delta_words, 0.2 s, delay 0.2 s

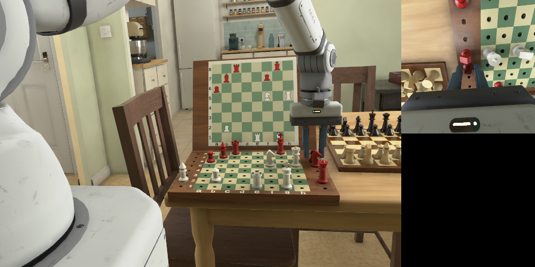R 257 276 748, 0 100 0, -99 0 17, 24. Base. Camera 1075, -2 27 96, 100 7 0

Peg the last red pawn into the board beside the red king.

R right 0 tipaway 0 close 24
